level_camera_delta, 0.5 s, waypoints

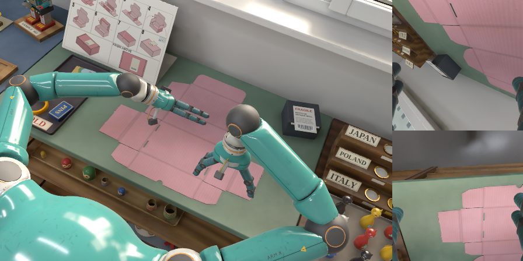R 173 870 560, 0 100 0, -90 0 44, 126, tips 0 -75 146, 12 74 147, -12 74 147. L 95 966 865, 83 54 10, -44 54 71, 126, tips 0 75 145, 12 -74 147, -12 -74 147. Base. Camera 1861, 9 77 63, 99 -11 0

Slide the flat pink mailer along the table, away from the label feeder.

R500500500500500500500 L447532528486484552500 B500500500
